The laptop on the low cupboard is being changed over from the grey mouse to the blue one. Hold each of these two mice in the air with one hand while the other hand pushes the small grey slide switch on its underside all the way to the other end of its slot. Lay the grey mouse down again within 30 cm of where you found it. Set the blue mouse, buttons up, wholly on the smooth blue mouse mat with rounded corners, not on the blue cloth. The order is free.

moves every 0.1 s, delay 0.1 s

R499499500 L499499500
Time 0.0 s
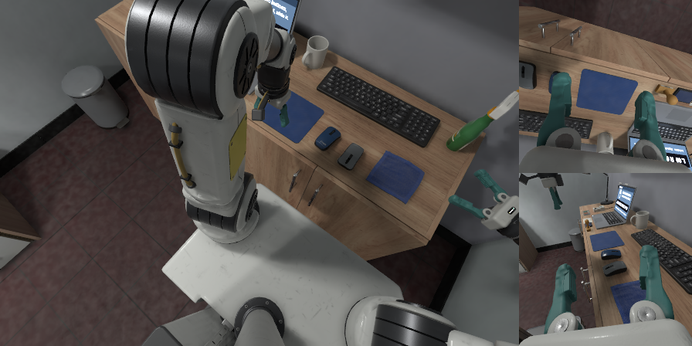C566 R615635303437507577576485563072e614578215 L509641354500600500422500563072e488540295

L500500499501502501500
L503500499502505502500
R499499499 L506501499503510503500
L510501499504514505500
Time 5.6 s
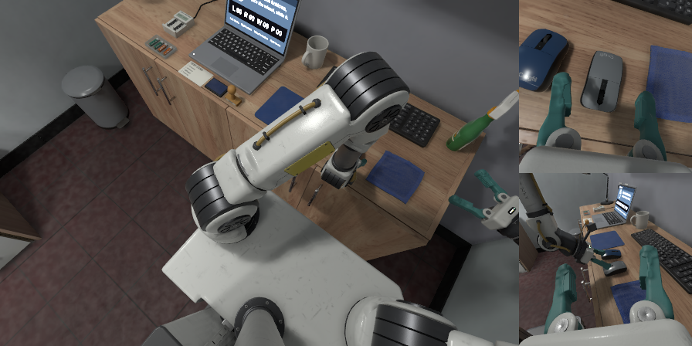C566 R614635303437507577576485563072e613578215 L574683347547564561579500438072e537572311

L498499500
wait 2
L500503501
L502510502
L503516504
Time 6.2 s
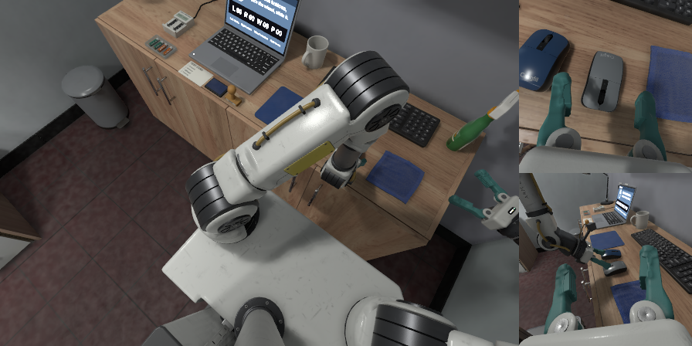C566 R614635303437507577576485563072e613578215 L574683347547564561579500438072e537572311

L503519504500501500500
L503519504
L502519503
L501518502
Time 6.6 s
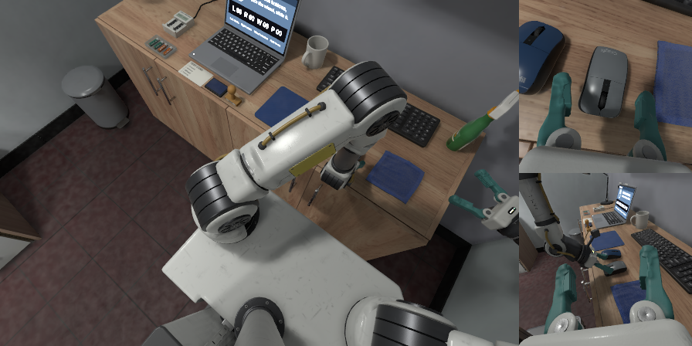C566 R614635303437507577576485563072e613578215 L575690349547564560578500438072e540579313

L500516502
L500511501
hold
hold
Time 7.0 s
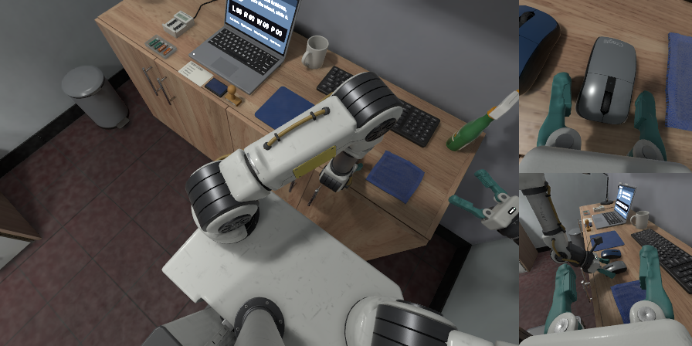C566 R614635303437507577576485563072e613578215 L576696350547564560578500438072e542585315

hold
L499499500500500500460
L499499500500500500460
L499499500500500500460
hold
L498500500500500500460
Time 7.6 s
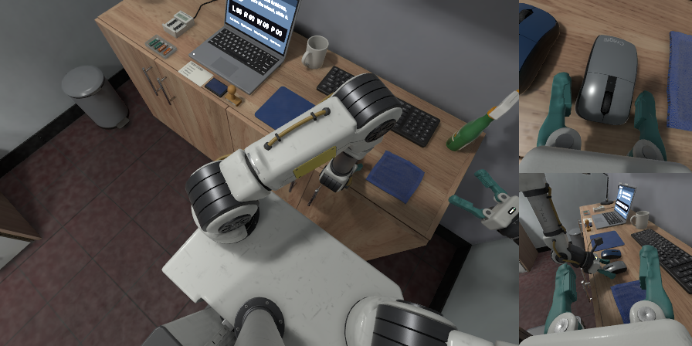C566 R614635303437507577576485563072e613578215 L576696350547564560578500438068e542585315

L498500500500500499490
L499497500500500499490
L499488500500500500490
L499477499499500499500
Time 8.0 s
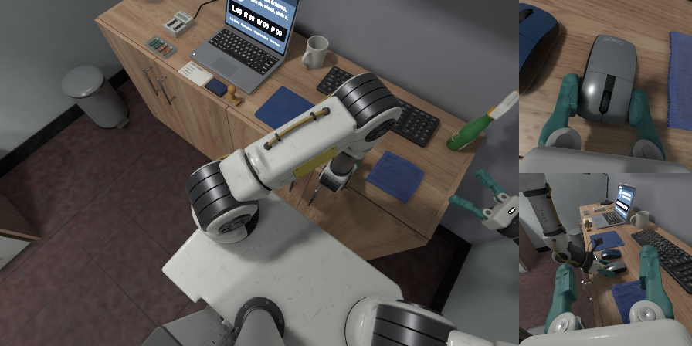C566 R614635303437507577576485563072e613578215 L576696350548564560578500438055e542585315

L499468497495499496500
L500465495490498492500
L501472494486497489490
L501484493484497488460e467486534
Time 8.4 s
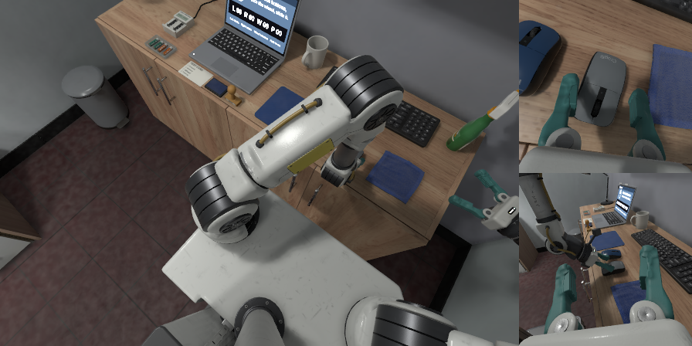C566 R614635303437507577576485563072e613578215 L576686349550566557579493439057e537575315

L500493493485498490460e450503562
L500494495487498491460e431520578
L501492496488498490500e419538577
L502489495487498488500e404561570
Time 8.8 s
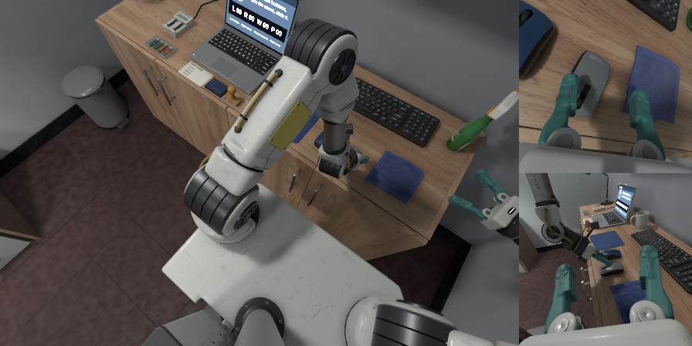C566 R614635303437507577576485563072e613578215 L576682346556569546579472445056e520574334

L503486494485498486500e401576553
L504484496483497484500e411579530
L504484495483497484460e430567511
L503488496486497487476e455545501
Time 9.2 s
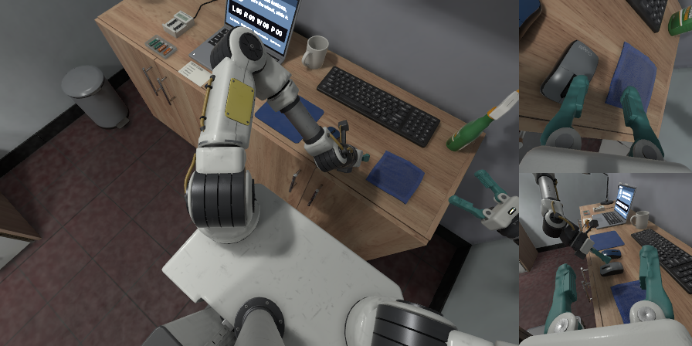C566 R614635303437507577576485563072e613578215 L578678343565568535575451455024e487597354

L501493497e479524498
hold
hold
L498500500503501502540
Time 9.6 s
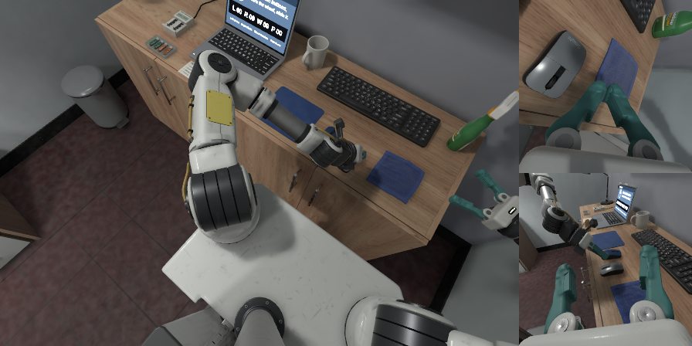C566 R614635303437507577576485563072e613578215 L579675342571564529570438464000e476608354

L496501501506502504540
L495503501510504506540
L494504501512506508540
L493505501514507509540
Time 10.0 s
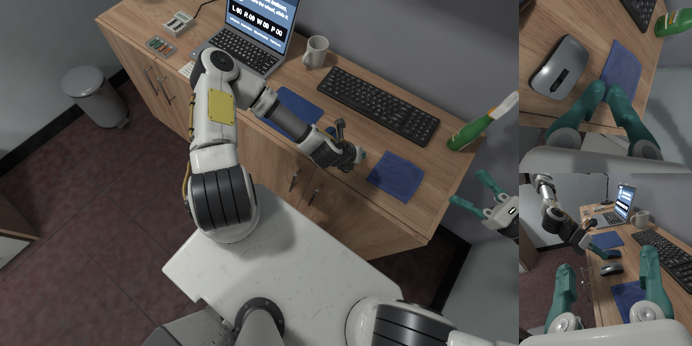C566 R614635303437507577576485563072e613578215 L578675343569565531571444458011e477606354

L493505502516507510535
L493506502517507511500
L493506502517506511500e530477497
L492507501516507511500e546458489
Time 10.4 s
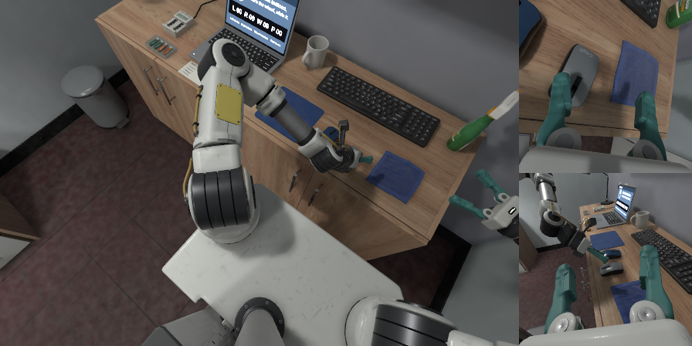C566 R614635303437507577576485563072e613578215 L575678343564566538573463442072e484601354

L492506501516507511500e563443477
L493504502515506510500e571442464
L494502502514505509500e567454457
L495502502511504507500e552469460
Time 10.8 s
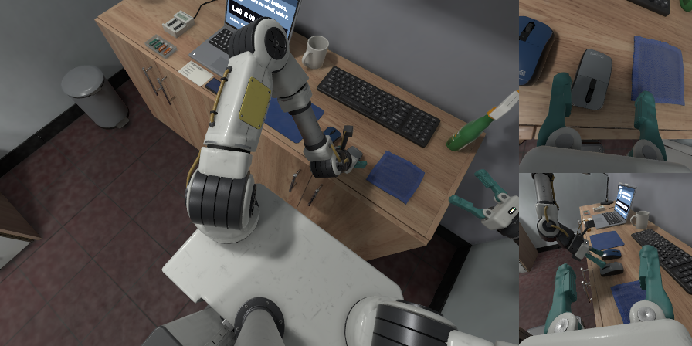C566 R614635303437507577576485563072e613578215 L573681344559566547570487430072e504583347

L496500502508503505500e537481468
Le520491481
hold
hold
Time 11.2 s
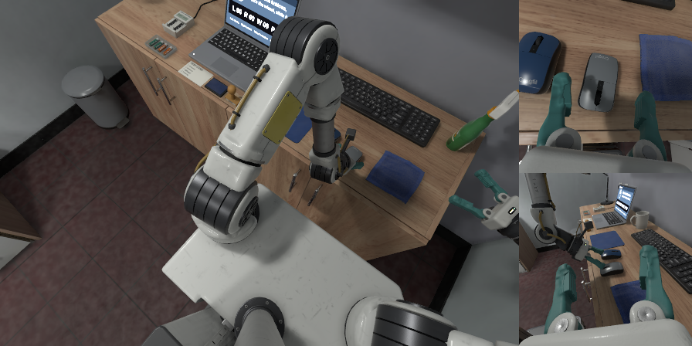C566 R614635303437507577576485563072e613578215 L572681345557564551567499426072e519575335

hold
hold
L500507502501499500500e510505496
L501514504501498500500e519510492
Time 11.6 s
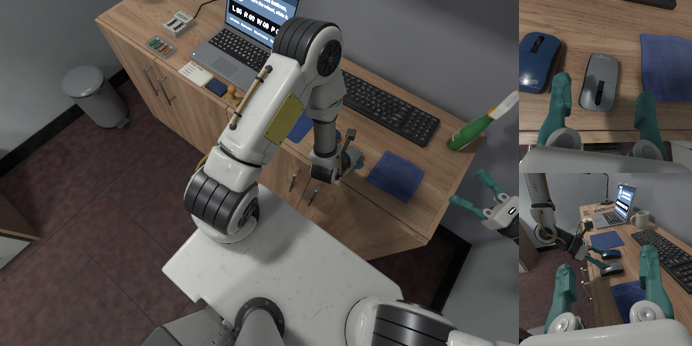C566 R614635303437507577576485563072e613578215 L572681345557564552568500426072e519574335

L502520504500497500500e524514489
L502521503e523515489
L502522502e523517488
L501520502500499501500e531513474
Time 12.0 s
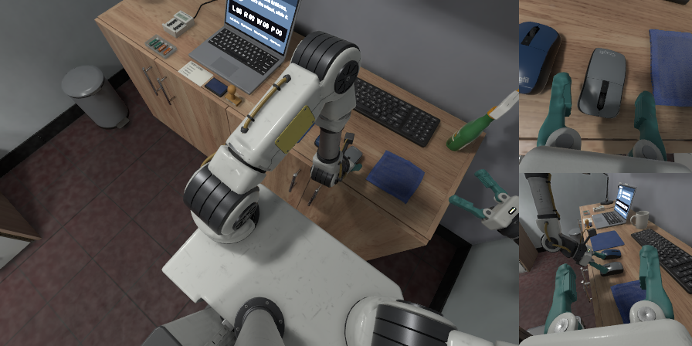C566 R614635303437507577576485563072e613578215 L573689347555564553570500428072e527579331

L501516501e532510467
L501511501e527507468
Le514505482
L499502501
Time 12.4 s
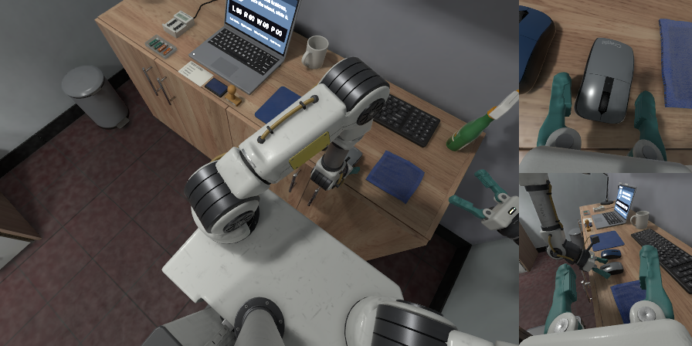C566 R614635303437507577576485563072e613578215 L574695347554565554570500429072e537583321

hold
L499499500
hold
hold
L499499500500500500460
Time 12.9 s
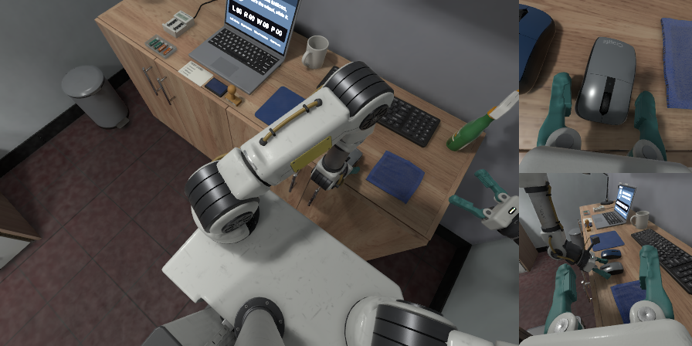C566 R614635303437507577576485563072e613578215 L574695347554565554570500429072e539583319

L499499500500500500460
L499499500500500499460
L499499500500500499460
L499499500500500500490
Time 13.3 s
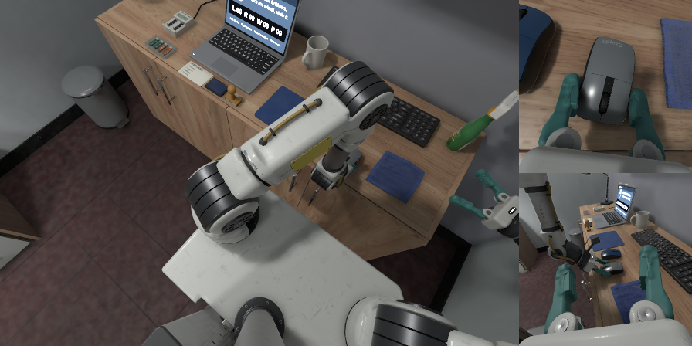C566 R614635303437507577576485563072e613578215 L574695347554564554570500429054e539583319

L499499500500500500490
L499498500501500500490
L499490499
L498480499500500500500e491482500
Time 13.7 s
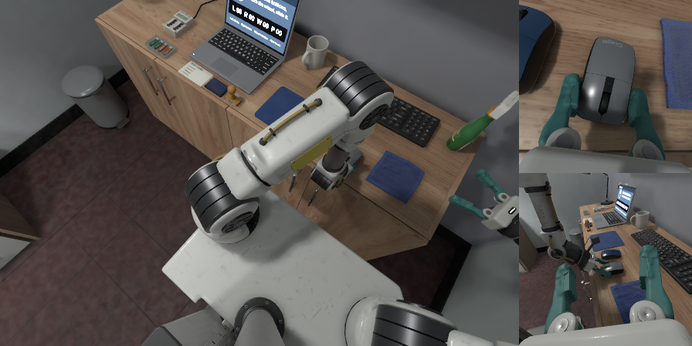C566 R614635303437507577576485563072e613578215 L574695347554564554570501429053e539583319

L498474497496499498500e471478524
L499472497494499496500e447484551
L498479495492499495500e432501567
L500485495491499494500e416529574
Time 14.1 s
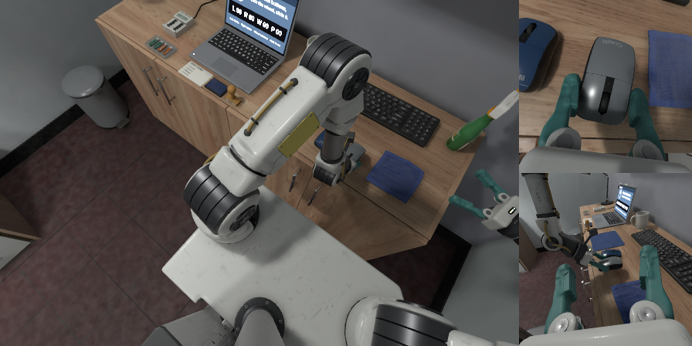C566 R614635303437507577576485563072e613578215 L573686346555566552571496430053e529577327

L503487497490498493500e411549566
L505486500490497491500e413558550
L504486499488498490500e415571531
Re500500501 L503489496486498488500e415587514
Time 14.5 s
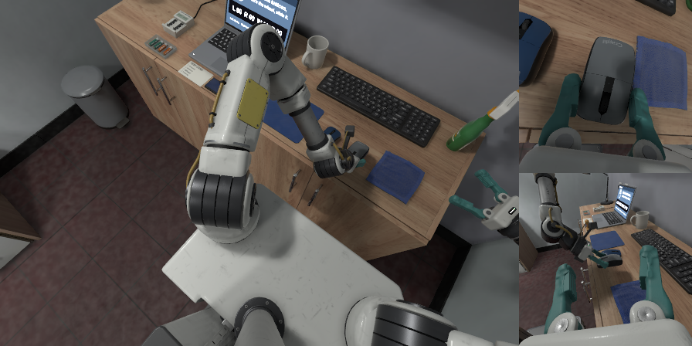C566 R614635303437507577576485563072e613578215 L575682344558568545572481434053e499590350

L503487496484496486500e426584499
L503487496484496485500e449557491
L503487494483496486500e470530490
L503488493483496487500
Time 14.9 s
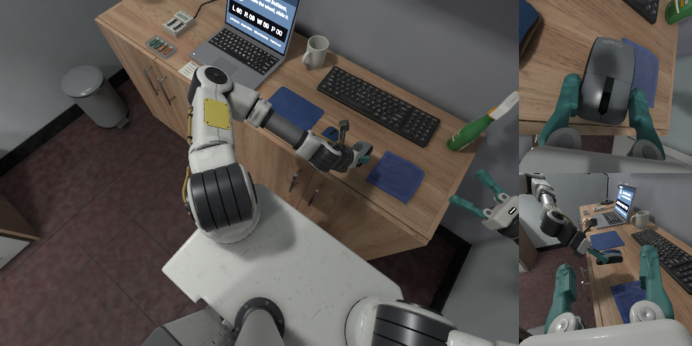C566 R615635303437507577576485563072e614578215 L576678343568566534570457443053e473617353

L503489493483496488500
L503489493483496488500
L502488493483497488500
L502488493483497488500
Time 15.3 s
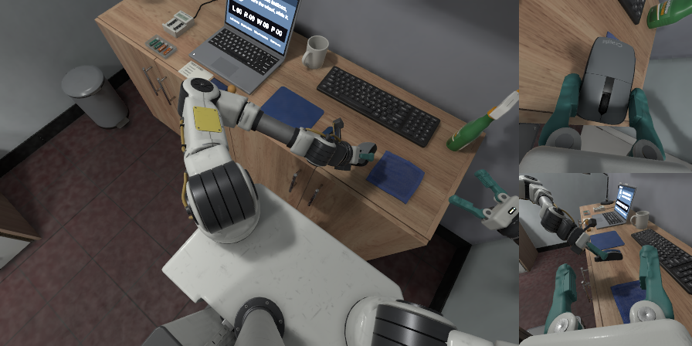C566 R614635303437507577576485563072e613578215 L577674340576561523564435459053e465623350

L502488493483497488500
L503488493483496488500e485524486
R498501501497501500500 L503488493483496488500e485529483
R496504503494502501500 L503488493483496488500e487529482
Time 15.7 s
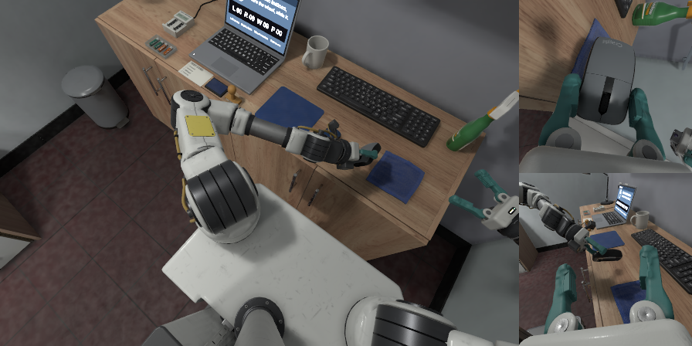C566 R614635303437507577576485563072e613578215 L579669338584553514554419479053e460628346

R494508506489504502500 L502488493483497488500e489526482
R492512509485505503500 L502488494483497488500e490527480
R491514510481506503500 L502488494483496488500e492525480
R491515511480506503500 L502488494483496488500e494521482
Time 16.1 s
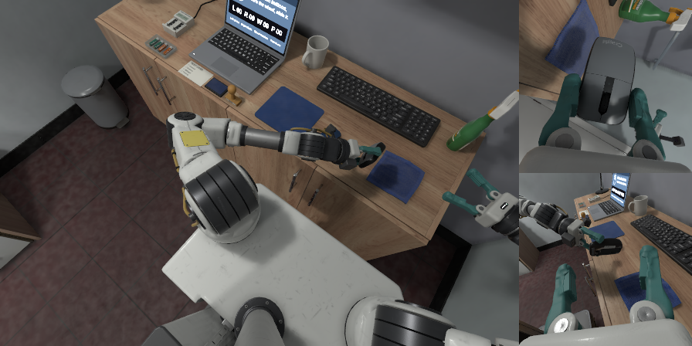C566 R613638306441517579579497561072e612575217 L580665336591541507541409501053e455639339

R491515511479506503500 L502488494483496489500e495521481
R491515511479506503500 L502488494483496488500e496524478
R490515511479507503500 L502487494483497488500e498523477
R489515511480507502500 L502488494483497488500e499520479
